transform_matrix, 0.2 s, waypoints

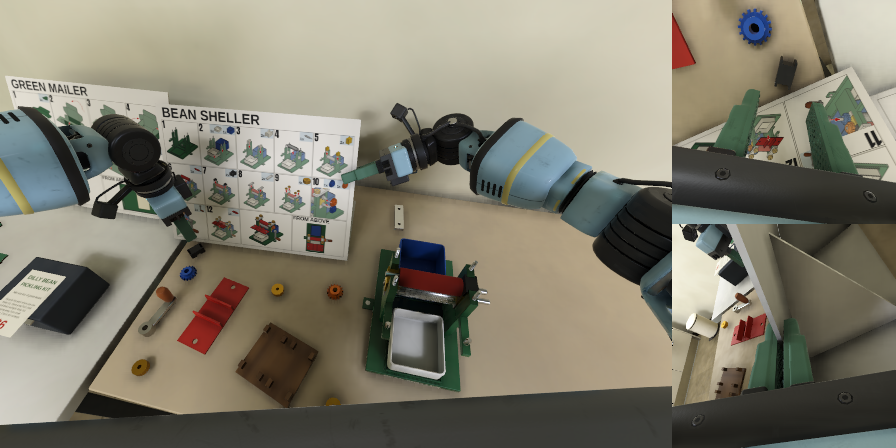R 606 -50 968, -3 93 -37, 85 -17 -49, 3. L 555 296 889, 1 0 -100, 77 64 1, 42. Base. Head -3 50. Camera 172 -4 1346, 64 -3 -77, -5 -100 0
right matrix: 0.521 0.853 -0.029 0.606 0.329 -0.170 0.929 -0.050 0.788 -0.493 -0.369 0.968; gripper: 0.003
left matrix: -0.635 0.772 0.008 0.555 0.772 0.635 0.001 0.296 -0.005 0.007 -1.000 0.889; gripper: 0.042
base: 0.000 0.000 0.000
head: -0.050 0.880

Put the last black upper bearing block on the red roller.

right matrix: 0.514 0.857 -0.025 0.606 0.330 -0.171 0.928 -0.053 0.792 -0.485 -0.371 0.969; gripper: 0.000
left matrix: -0.635 0.772 0.007 0.554 0.772 0.635 0.002 0.297 -0.003 0.007 -1.000 0.889
